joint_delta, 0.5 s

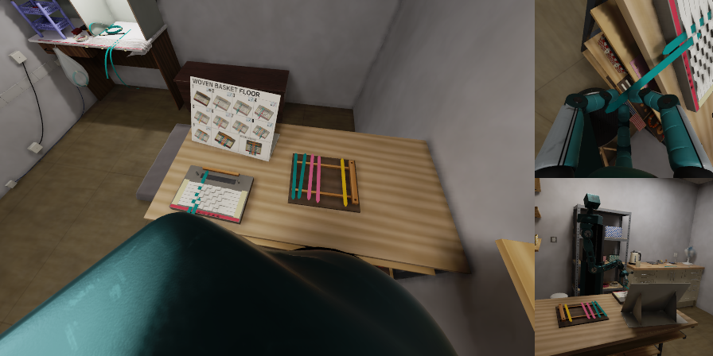R joints -121 7 105 -7 -78 139, -48 382 35, 44 27 -86, 82 -51 26, 17, tips 0 -18 152, 14 8 151, -14 8 151. Torso joints 705. Base. Head 44 58. Camera 79 48 766, 38 37 -85, 70 -71 0

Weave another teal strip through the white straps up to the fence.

R500500501501499500506t500498501i503501502m496502502 B500500500
